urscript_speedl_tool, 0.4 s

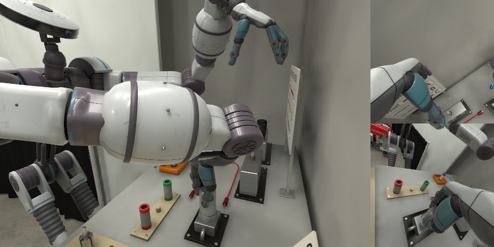R 40 358 497, 0 100 0, -34 0 94, 36, tips 34 32 152, 30 84 154, 6 93 155. L 217 1 668, 0 100 0, -88 0 47, 119, tips 22 14 152, 30 -130 154, 6 -130 154. Base. Camera 1334, -1 29 96, 100 4 0

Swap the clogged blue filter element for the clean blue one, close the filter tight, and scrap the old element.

speedl(in_tool([0.025, 0.000, -0.137, -0.01, 0.00, -0.33]), a=5) # right
rq_move(87) # right
set_thumb([-0.022, -0.055, 0.002]) # right
set_index([0.000, 0.049, 0.004]) # right
set_middle([0.000, 0.033, -0.001]) # right
speedl(in_tool([0.000, 0.000, 0.000, 0.00, 0.00, 0.00]), a=5) # left
rq_move(0) # left
set_thumb([0.000, 0.000, 0.000]) # left
set_index([0.000, 0.000, 0.000]) # left
set_middle([0.000, 0.000, 0.000]) # left
set_base([0.000, 0.000, 0.000])
